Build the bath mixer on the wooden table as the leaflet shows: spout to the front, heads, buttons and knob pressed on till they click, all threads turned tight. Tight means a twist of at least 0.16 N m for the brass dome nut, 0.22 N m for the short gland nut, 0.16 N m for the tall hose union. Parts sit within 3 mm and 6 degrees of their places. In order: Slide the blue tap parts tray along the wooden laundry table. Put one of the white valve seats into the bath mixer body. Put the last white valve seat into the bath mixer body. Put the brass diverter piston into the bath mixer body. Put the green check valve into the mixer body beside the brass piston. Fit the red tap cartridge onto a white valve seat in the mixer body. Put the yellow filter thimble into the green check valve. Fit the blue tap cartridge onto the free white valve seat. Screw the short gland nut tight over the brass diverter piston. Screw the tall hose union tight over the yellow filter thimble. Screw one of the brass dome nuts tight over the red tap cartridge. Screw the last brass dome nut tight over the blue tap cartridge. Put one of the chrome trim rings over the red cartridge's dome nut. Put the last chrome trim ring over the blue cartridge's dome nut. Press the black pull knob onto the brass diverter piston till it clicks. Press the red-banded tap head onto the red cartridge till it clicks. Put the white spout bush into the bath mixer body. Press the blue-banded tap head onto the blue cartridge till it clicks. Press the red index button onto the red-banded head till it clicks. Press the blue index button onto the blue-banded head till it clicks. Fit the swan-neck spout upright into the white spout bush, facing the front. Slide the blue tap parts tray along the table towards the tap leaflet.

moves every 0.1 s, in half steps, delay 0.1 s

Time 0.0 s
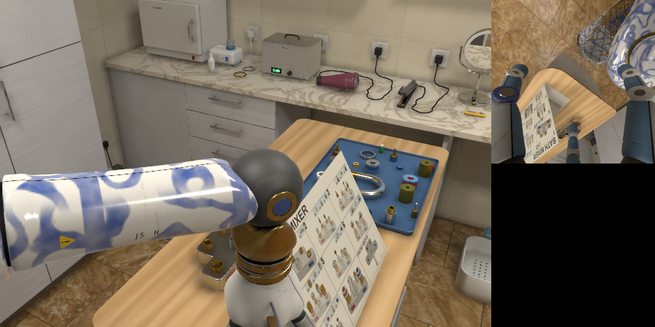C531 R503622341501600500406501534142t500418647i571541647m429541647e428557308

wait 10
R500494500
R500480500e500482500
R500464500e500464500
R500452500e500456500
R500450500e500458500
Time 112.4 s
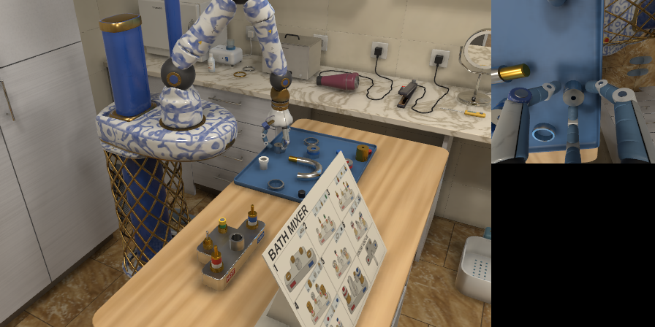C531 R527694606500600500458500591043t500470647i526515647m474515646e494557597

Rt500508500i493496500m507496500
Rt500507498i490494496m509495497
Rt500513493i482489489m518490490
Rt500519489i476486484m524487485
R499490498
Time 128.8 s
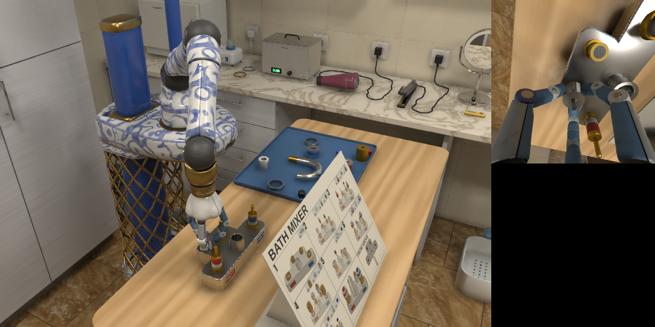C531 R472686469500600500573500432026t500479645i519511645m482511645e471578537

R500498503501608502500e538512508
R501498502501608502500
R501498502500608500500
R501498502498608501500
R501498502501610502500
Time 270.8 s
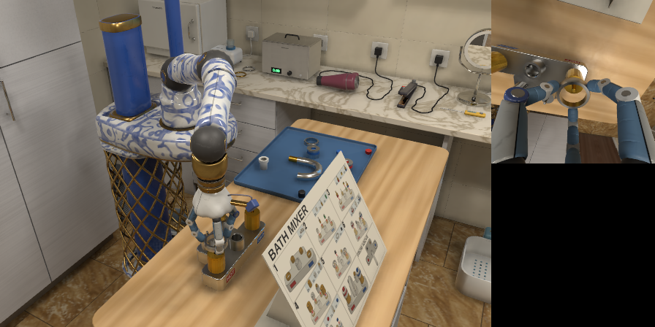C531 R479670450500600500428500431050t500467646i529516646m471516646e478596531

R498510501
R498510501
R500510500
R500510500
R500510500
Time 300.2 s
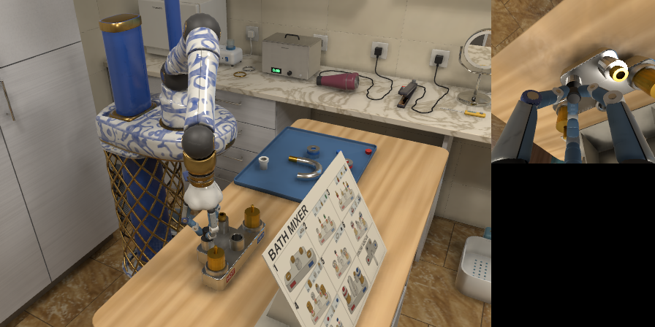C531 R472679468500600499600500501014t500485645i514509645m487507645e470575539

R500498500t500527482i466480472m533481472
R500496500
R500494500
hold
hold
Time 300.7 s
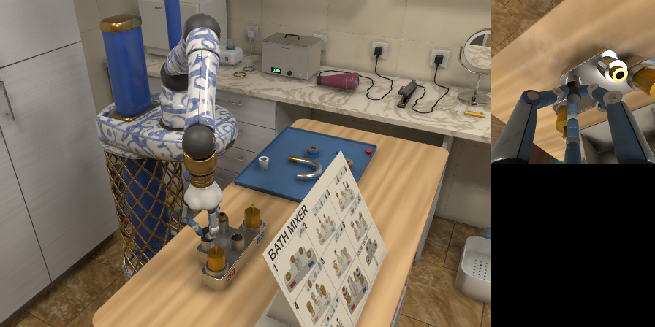C531 R472678468500600500600500501014t500485645i514509646m487507645e470575539

R500500500
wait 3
Rt500517491i477486485m523488485
Rt500503499i496497498m504498498
Rt500499500i501500500m499500500
Rt500499500i501501500m499500500
Rt500499499i501501499m499500499
Rt500498499i501501499m499501499
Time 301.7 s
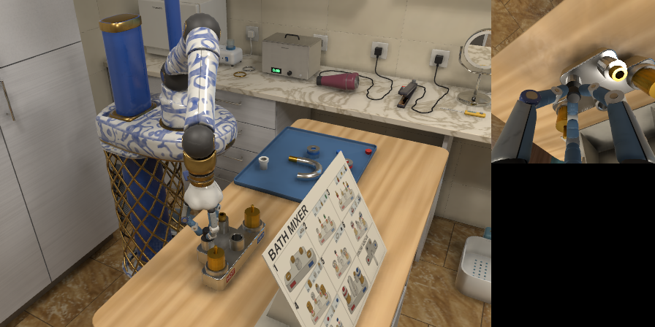C531 R472678468500600500600500501019t500483646i516510646m485508646e470575539

Rt500492500i506503500m493505500
Rt500485501i512507501m487508501
Rt500484501i513507501m486509501
hold
hold
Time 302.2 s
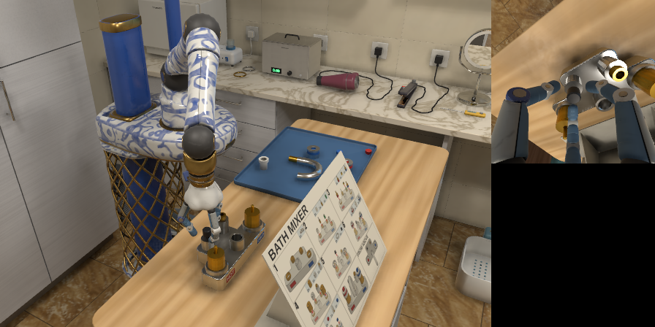C531 R472679468500600500600500501049t500467646i528516647m472516646e470575539

hold
R500492500
R500476500
R505456506
R519442521
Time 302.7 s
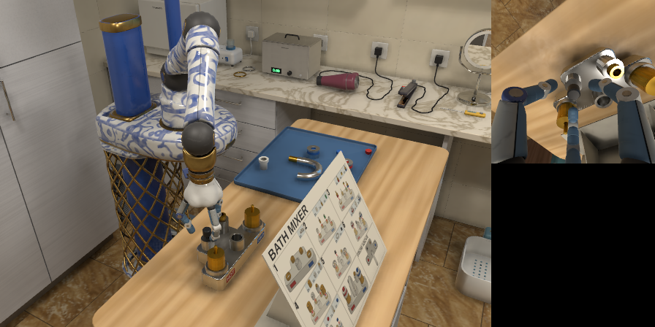C531 R472675468500600500600500501055t500464646i531518647m469518646e470574540

R540442540
R559462558
R571484569
R577498574
R579506575
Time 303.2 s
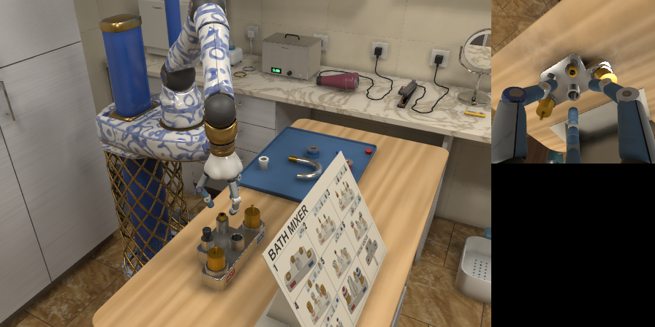C531 R486665482501600499600500501055t500464646i531518647m469518646e473564551

R576510575
R576512575e534490545
R576512575501500502500
R579512575
R577510574
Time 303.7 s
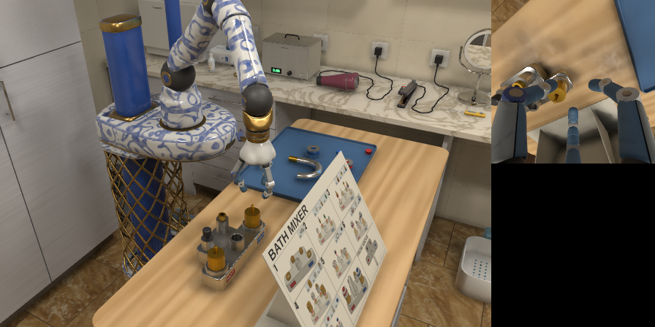C531 R507668502500600499600500501055t500464646i531518647m469518646e482560564

R575510573
R576512575
R577512574
R579512575
R576512575
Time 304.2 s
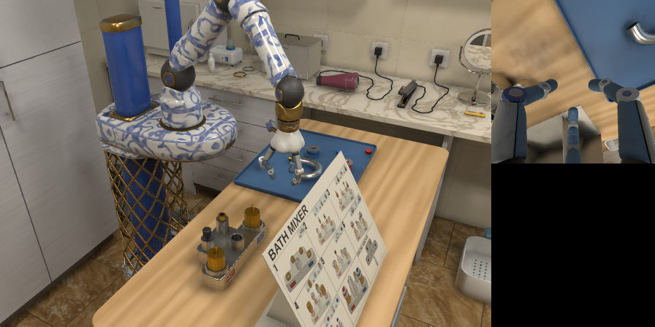C531 R528671522500600499600500501055t500464646i531518647m469518646e489559574

R576512575
R577512574e536516538
R577512574e537520540
R576510575
R576510575
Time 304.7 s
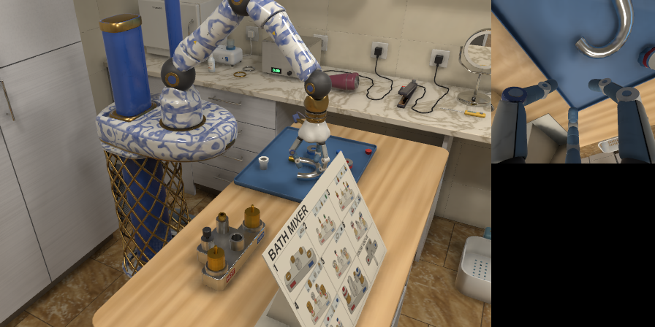C531 R549675542500600500600500501055t500464646i531518647m469518646e498563584

R577512574
R577514574
R576514575
R573518572
R567526564
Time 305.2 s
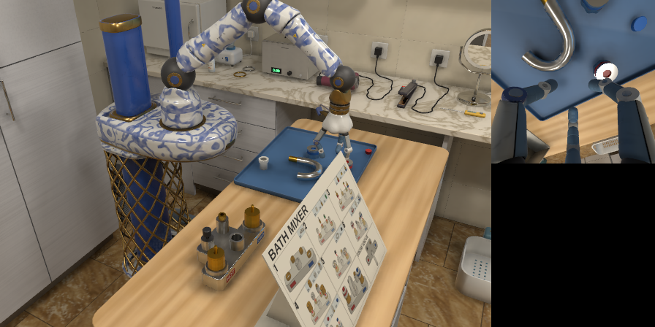C531 R569678562500600500600500501055t500464646i531518647m469518646e507571593

R554534551
R537534537
R519530521
R508520507
R502508499500500500500
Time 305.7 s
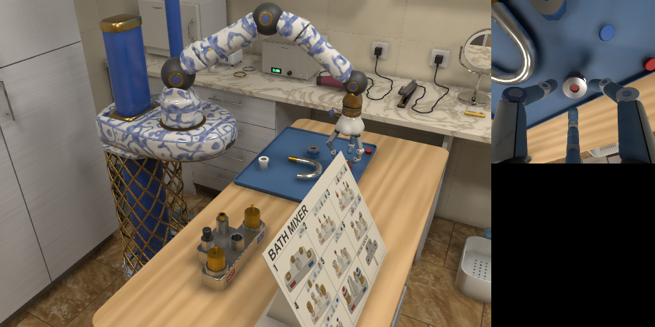C531 R580686573500600500600500501055t500464646i531518647m469518646e515581598

R499502498
hold
hold
hold
R503510500
R503522500
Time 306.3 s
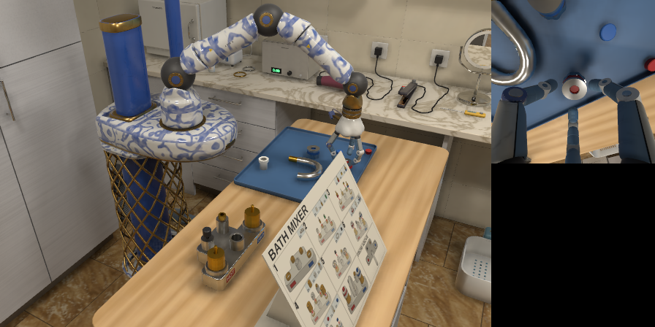C531 R580687573500600500600500501055t500464646i531518647m469518646e515582598

R501524502
R500520500
R500516500
R500512500
hold
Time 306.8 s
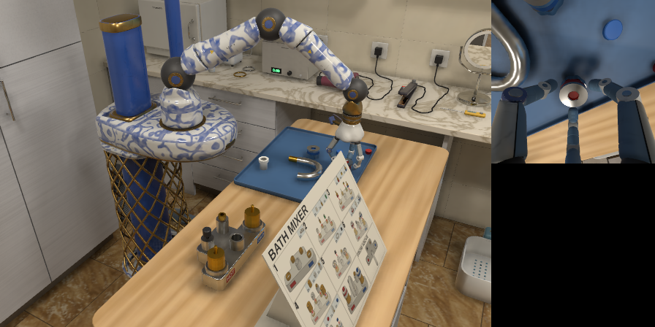C531 R581692573500600500600500501055t500464646i531518647m469518646e517585597

hold
hold
Rt500505500i495497500m504497500
Rt500510500i490494500m509495500
Ri493496500m507496500
Rt500506498i492495497m508496497
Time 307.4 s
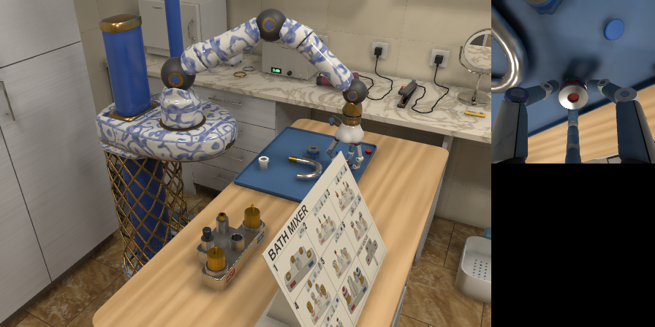C531 R581693573500600500600500501046t500469646i527516647m473516646e517585597

Rt500512495i483490491m517490492
Rt500520490i473484484m526485485
R500490500t500522490i473485484m527485485
R500474500e493486508
R497448497t500520491e486472508
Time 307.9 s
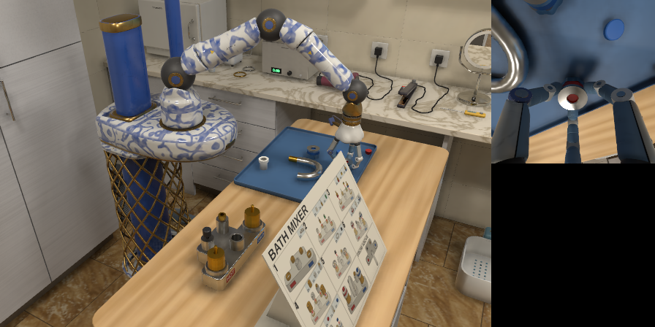C531 R581693573500600500600500501038t500473645i523513645m476514645e517585597

R494422492500498500500i474485485e475458504
R481414477500494500500
R462422456500490500500
R446442436500490500500
R436462423501488502500
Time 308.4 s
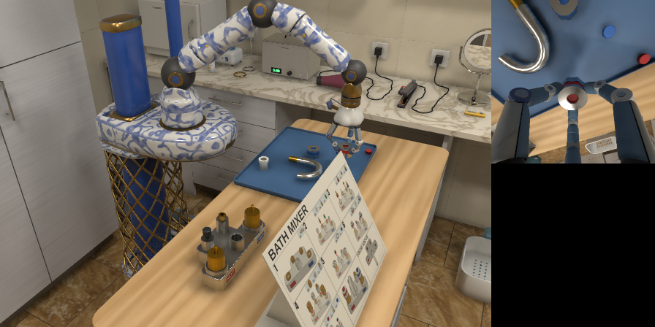C531 R576675568501600500600499505038t500473645i523513645m476514645e510574597

R433478417501488502500
R432486416501488502500
R432490416498488501500
R429492416498488501500
R429492416500486500500e474488464
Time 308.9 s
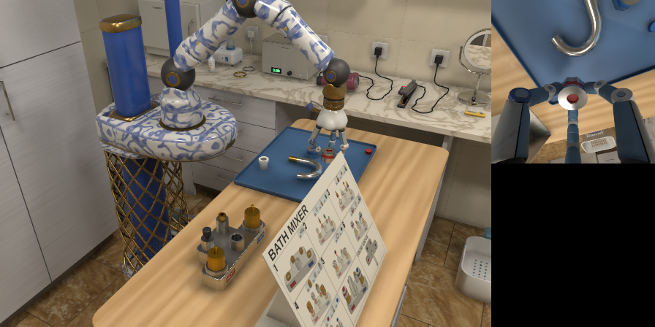C531 R559668546500600500599500516038t500473645i523513645m476514645e500565586

R432492416500488500500e475492463
R432492416500488500500e475492459
R431492414498488501500
R431492417498488501500
R431492417500488500500
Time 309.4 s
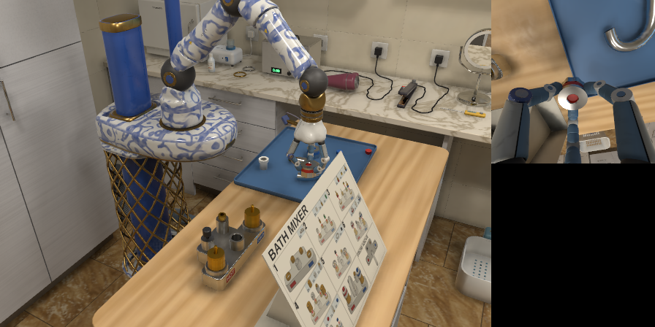C531 R540666523500600500596500528038t500473645i523513645m476514645e493562575

R432492416500488500500
R432492416500488500500
R432492416498488501500
R431492414498488501500
R429494416500488500500
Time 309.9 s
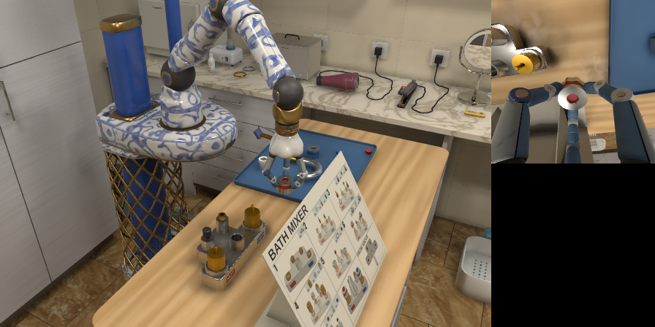C531 R521665501500600500592500538038t500473645i523513645m476514645e486563563

R431492417500488500500
R431492417500488500500e478524454
R431492414499488498500
R432494416497488500500
R431492414497488500500i474486486m527484485
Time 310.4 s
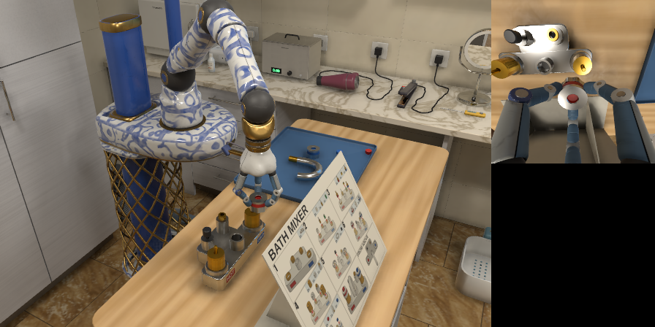C531 R503663478500600501587500549038t500473645i523513645m476514645e479569549

R432494416500488500500
R431496417500488500500
R437500425497488500500
R449504436497490500500
R464510455
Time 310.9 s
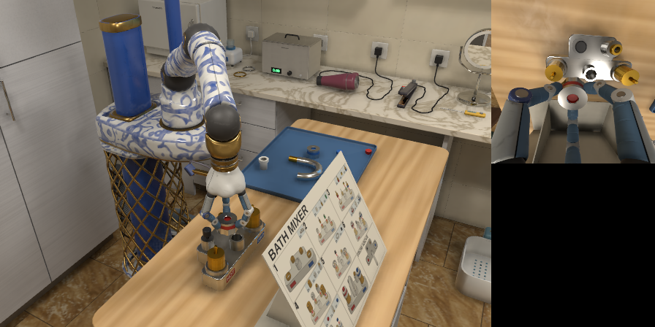C531 R484662456500600501581500559038t500473645i523513645m476513645e469581534

R477514472
R490510488
R497504497
hold
hold
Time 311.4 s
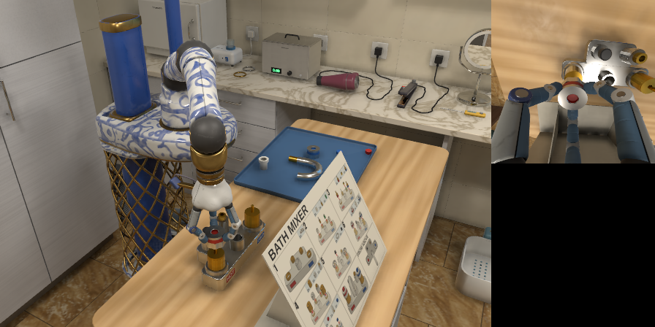C531 R479664449500600500580500560038t500473645i523513645m476513645e466589529

hold
R500498500500498500500
hold
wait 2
R500500500
R498504501
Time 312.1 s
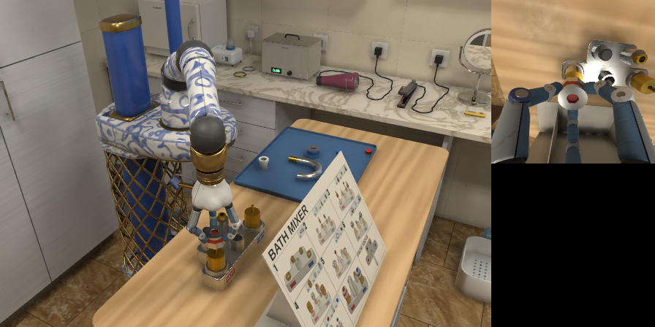C531 R479664449500600500579500561038t500473645i523513645m476513645e466589529

R500504503
R500504503
R500506503
R498508501
R500508500
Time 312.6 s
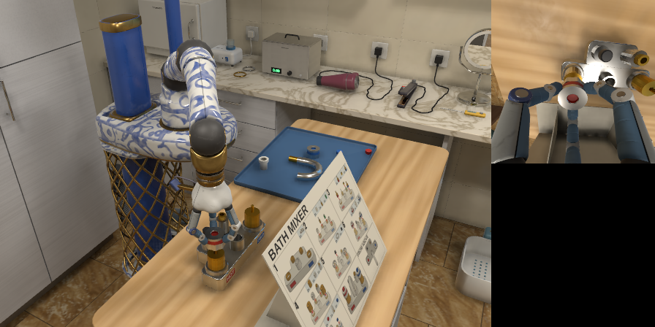C531 R479666450500600500579500561038t500473645i523513645m476513645e466588529

R500508500
R500508500
R500508500
R500508500
R500508500
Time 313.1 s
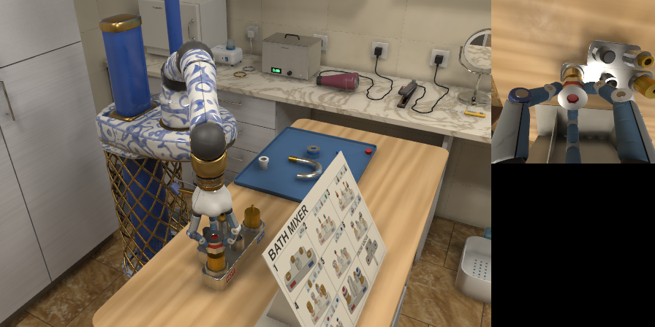C531 R479668450500600500579500561038t500473645i523513645m476513645e466589528

R500510500
R500512500
R500512500m528485485
hold
hold
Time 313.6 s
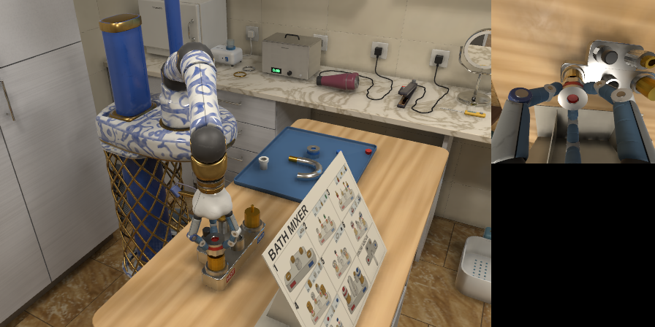C531 R479670450500600500579500561038t500473645i523513645m476514645e466590528

R500508500
R500512500
R500514500
R500516500
R500520500
R500520500
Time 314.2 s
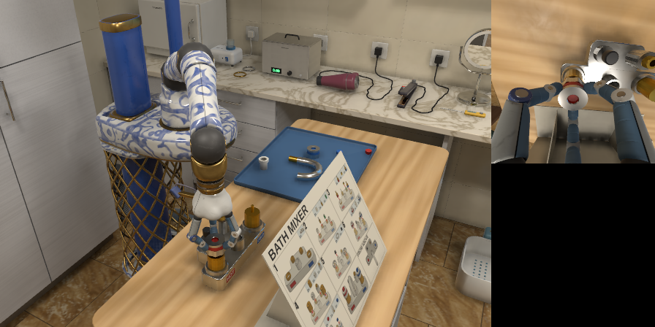C531 R479670450500600499579500561038t500473645i523514645m476514645e466590528

R500514500
R500504503
R500500500
R500496500
R500496500
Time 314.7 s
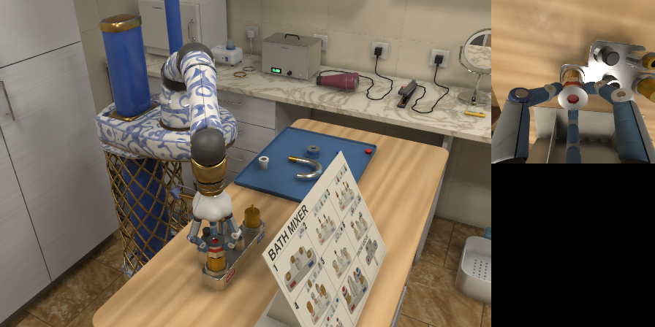C531 R479671450500600500579500561038t500473645i523513645m476514645e466590528

hold
R500496500
hold
Rt500515494i480489491m522488490
Rt500505498i493496497m508496497
Rt500499500i501500500m499500500
Rt500499500i501500500m499500500
Rt500499500i501501500m499501500
Rt500498500i501501500m499501500
Rt500497500i502501500m498501500
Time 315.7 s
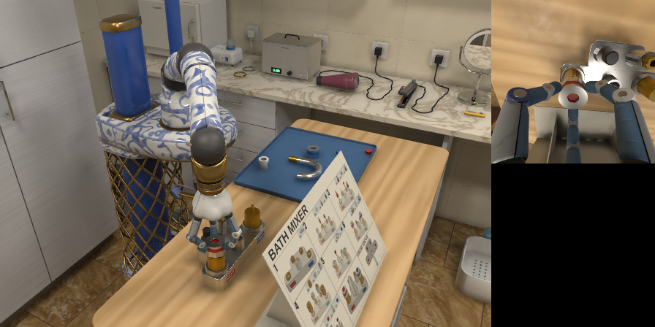C531 R479671450500600500579500561044t500470645i526515646m474516646e466590528

hold
Ri503502500m498501500
Rt500498501m498501500
R500498500t500498501i502501500
R500484500t500498501i502501500
R501466504m499501500
R506450526t500499500
R512442550e514430546
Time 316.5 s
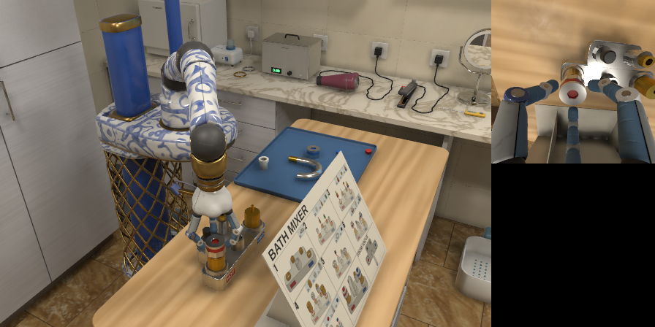C531 R479667450500600500579500561052t500466647i530517646m471517646e466589529

R522460578e520416563
R525486598e519416572
R526506605
R527516607
R528520608
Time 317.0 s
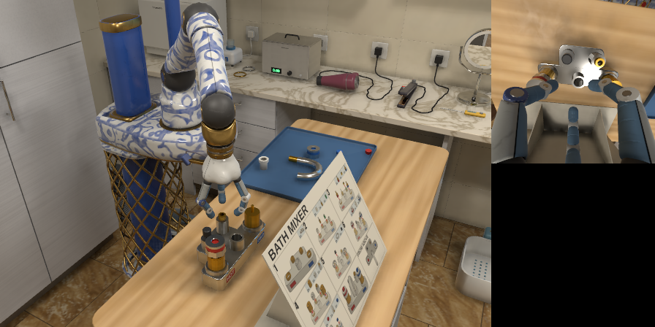C531 R484660470500600499579500561053t500465646i530518646m470518646e469568545

R527520607
R527520607
R527520607
R529520605
R529520605
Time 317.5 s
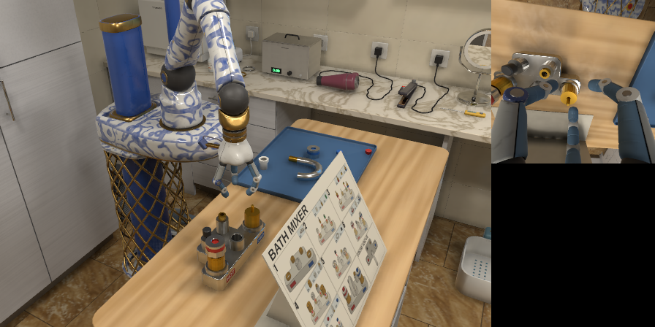C531 R491666499500600499579500561053t500465646i530518646m470518646e470555562

R526520605
R526520605
R527520604
R527520604
R526520605e510488544
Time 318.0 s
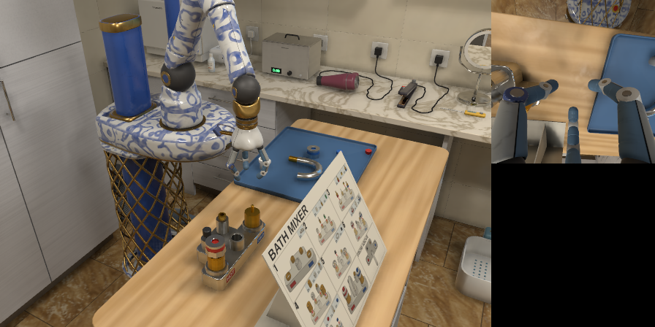C531 R499671527500600499579500561053t500465646i530518646m470518646e470549575

R526520605
R527520604
R526520602
R526522602
R525524598
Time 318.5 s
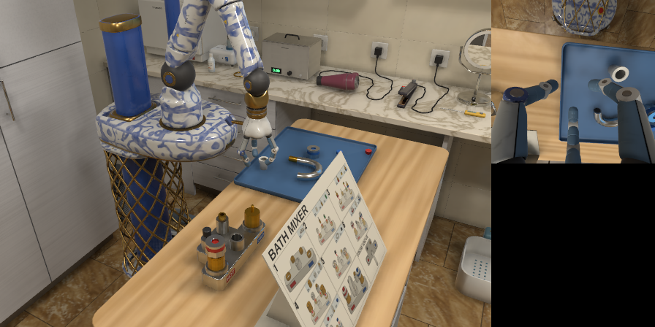C531 R506677555500600499579500561053t500465646i530518646m470518646e473547586

R522526585
R517524566
R510522541
R506518523
R502510509
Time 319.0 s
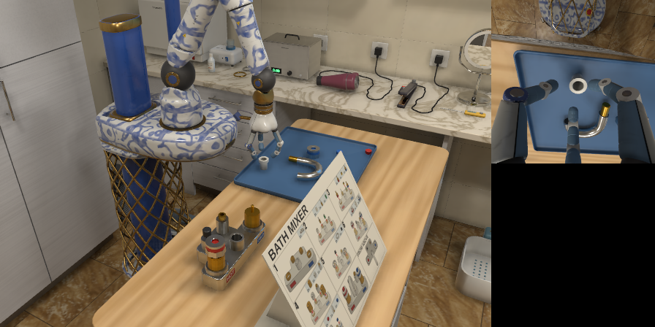C531 R512684575500600500579500561053t500465646i530518646m470518646e479548593

hold
hold
hold
hold
R501508502t500504500i496498500m503498500
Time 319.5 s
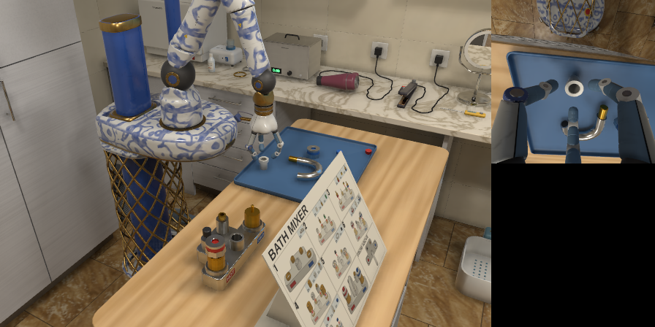C531 R512685576501600500579499561053t500465646i530518646m470518646e480549592

R503518503
R503520500t500501500i499500500m500499500
R500516500t500506498i493496498m507495498
R500512500t500501500i499499500m501499500
R500508500t500505499i494496499m506497499
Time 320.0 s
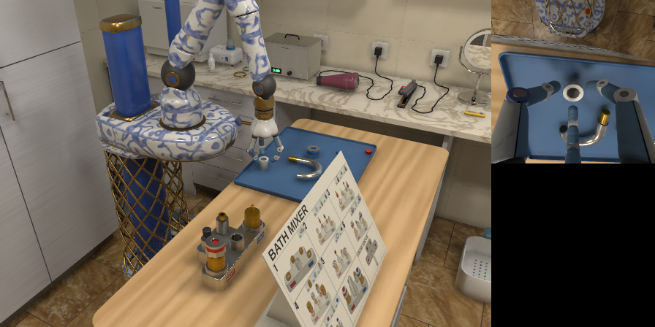C531 R512689577501600500579499561042t500471645i525515646m474514645e484551591

R500504500t500498501i502501501m498501501
hold
hold
hold
Rt500502500i498499500m502499500
Rt500508500i493496500m507496500
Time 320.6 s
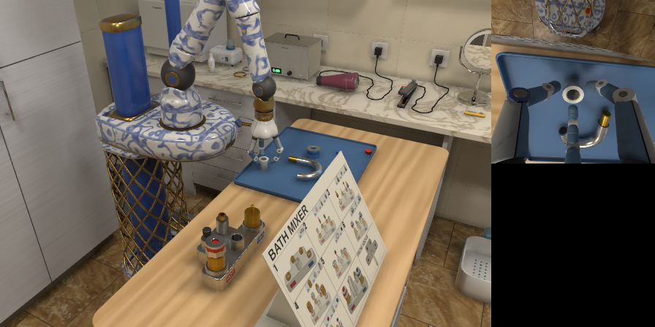C531 R512690577501600500579499561044t500470646i526515646m474515646e485552591

Rt500511500i490494500m510495500
Rt500502500i498499500m502499500
Rt500506497i491495496m508495496
Rt500511495i485491492m515491493
R500498500t500515494i482489490m518490491
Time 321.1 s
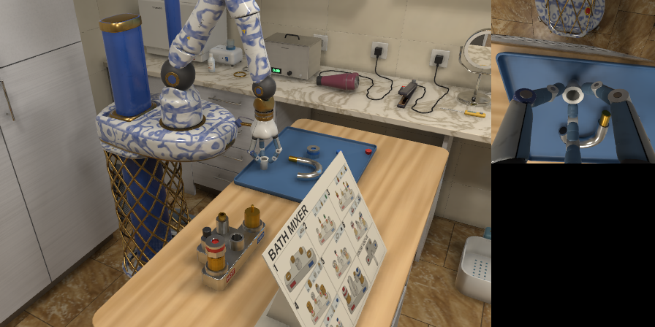C531 R512690577501600500579499561029t500477646i520511646m480511646e485552591

R500484500
R499466496t500513494
R495444481
R493432462500502503500
R487438436500506503500
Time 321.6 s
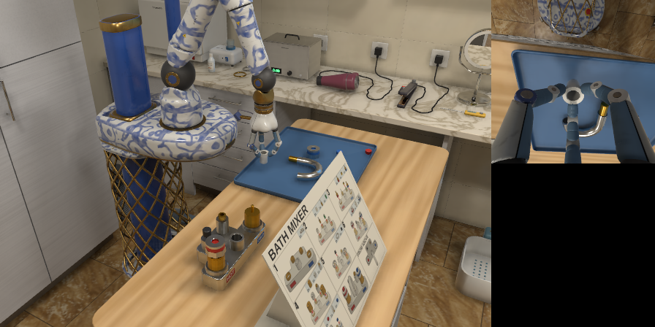C531 R512681574501600500579499561027t500479646i519511646m481511646e478548592

R484450413500508500500
R481466400500508500500
R480474395500508500500
R481480394498510501500
R480482395498508501500e512512470
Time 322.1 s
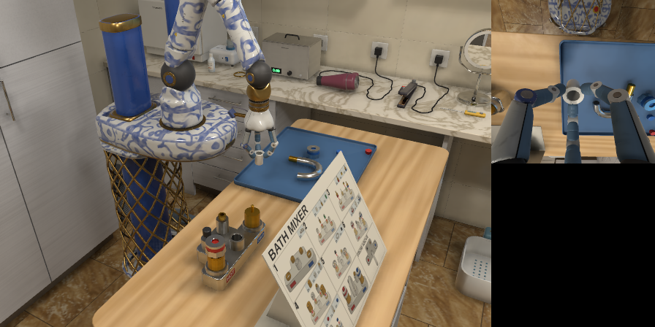C531 R507670550501600501583499555027t500479645i519511646m481511646e469545587

R480482395498508501500
R480482395497508500500
R479482394497510500500i482491491
R480482395500510500500
R480482395500508500500
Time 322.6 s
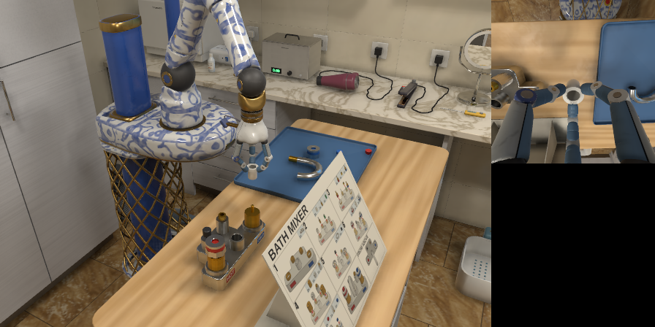C531 R501665522500600500588500548027t500479645i519511646m480511646e472549577

R479482394497508500500
R479482394497508500500
R479482394500508500500
R480484395500508500500
R480488395497510500500
